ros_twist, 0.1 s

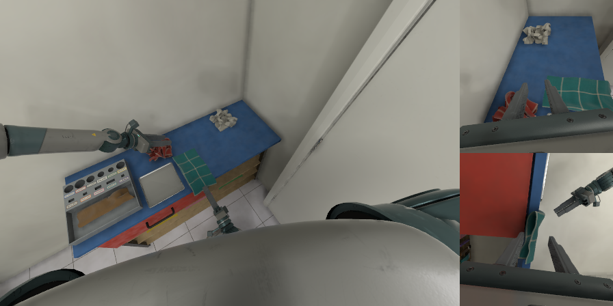R 428 51 778, 92 34 17, -16 -6 99, 58. L 670 204 938, 42 -56 -71, -79 -61 1, 40. Base. Head -12 58. Camera 122 -12 1608, 51 -11 -85, -21 -98 0

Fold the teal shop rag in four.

right_twist: {linear: {x: -0.004, y: 0.000, z: 0.015}, angular: {x: 0.01, y: 0.06, z: -0.01}}
right_gripper: {position: 0.052}
left_twist: {linear: {x: 0.000, y: 0.000, z: 0.000}, angular: {x: 0.00, y: 0.00, z: 0.00}}
left_gripper: {position: 0.040}
cmd_vel: {linear: {x: 0.000, y: 0.000}, angular: {z: 0.00}}
head: {pan: 0.00, tilt: 0.00}
